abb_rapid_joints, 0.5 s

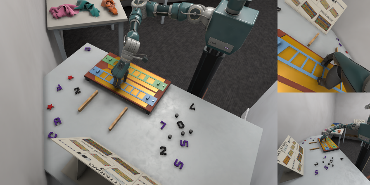R joints 27 79 -35 111 56 -55 38, 510 -365 17, 0 0 -100, 100 -6 0, 43, tips 14 19 124, 24 75 125, 7 78 125, -11 43 56, -22 42 51. Torso joints 704. Base. Camera 1106 47 886, -54 -27 -79, -52 85 6
MoveAbsJ [26.6,78.9,-35.1,110.6,55.8,-54.9,38.0], vmax, fine, tool0;
g_MoveTo 42.8;
Set_thumb [14.3,18.6,124.3];
Set_index [23.7,74.8,125.1];
Set_middle [6.9,78.1,125.1];
Set_ring [-10.5,42.6,56.4];
Set_little [-21.8,41.8,51.3];
Set_torso [704.4];
Set_base [0.0,0.0,0.0];

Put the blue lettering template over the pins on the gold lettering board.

MoveAbsJ [26.7,78.8,-35.1,110.5,55.8,-55.0,37.9], vmax, fine, tool0;
g_MoveTo 59.2;
Set_thumb [15.2,8.3,124.2];
Set_index [23.5,82.7,125.1];
Set_middle [6.6,82.4,125.1];
Set_ring [-10.3,40.4,63.7];
Set_little [-21.3,39.4,56.8];
Set_base [-0.2,-0.2,0.0];
